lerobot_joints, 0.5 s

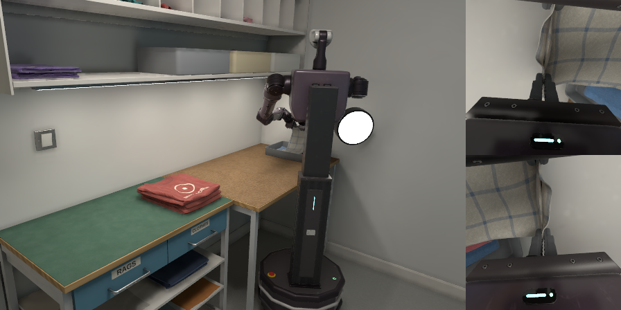R joints 84 -8 -124 50 -67 -45 98, 694 -86 1015, 73 -46 -50, 42 -26 87, 3. L joints 42 10 -37 58 -22 -21 -58, 756 9 1017, 73 -46 -50, -42 27 -87, 4. Torso joints 870. Base. Camera -1872 362 1517, 96 4 -28, 5 -100 3
{"right_j1.pos": 83.7, "right_j2.pos": -7.9, "right_j3.pos": -124.0, "right_j4.pos": 49.8, "right_j5.pos": -67.3, "right_j6.pos": -44.6, "right_j7.pos": 98.4, "right_grip.pos": 3, "left_j1.pos": 41.8, "left_j2.pos": 9.7, "left_j3.pos": -37.1, "left_j4.pos": 57.5, "left_j5.pos": -21.8, "left_j6.pos": -21.2, "left_j7.pos": -58.3, "left_grip.pos": 4, "t1.pos": 869.8, "forward.pos": 0.0, "left.pos": 0.0, "turn_left.pos": 0.0}

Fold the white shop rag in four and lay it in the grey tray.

{"right_j1.pos": 77.4, "right_j2.pos": -7.9, "right_j3.pos": -120.3, "right_j4.pos": 44.0, "right_j5.pos": -62.3, "right_j6.pos": -49.5, "right_j7.pos": 92.2, "right_grip.pos": 1, "left_j1.pos": 42.2, "left_j2.pos": 7.8, "left_j3.pos": -38.4, "left_j4.pos": 50.5, "left_j5.pos": -20.2, "left_j6.pos": -15.5, "left_j7.pos": -60.8, "left_grip.pos": 3, "t1.pos": 870.5, "forward.pos": 0.0, "left.pos": 0.0, "turn_left.pos": 0.0}
